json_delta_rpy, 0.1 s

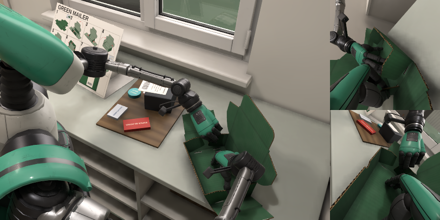R 556 -115 794, 2 4 -100, 21 98 4, 96, tips 15 -13 122, 21 104 125, 4 107 125, -13 106 122, -28 104 102. L 606 11 824, 58 -14 -81, 22 97 -1, 0, tips 13 -40 124, 17 -50 125, 6 -45 62, -10 -43 56, -22 -41 51. Base. Camera 136 -596 1618, 31 68 -66, 91 -41 1

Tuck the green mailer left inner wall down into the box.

{"right": {"grip": 0.92, "thumb": {"thumb_x": -1.9, "thumb_y": 0.1, "thumb_z": 0.0}}, "left": {"position": {"x": 0.8, "y": -0.5, "z": 0.0}}}
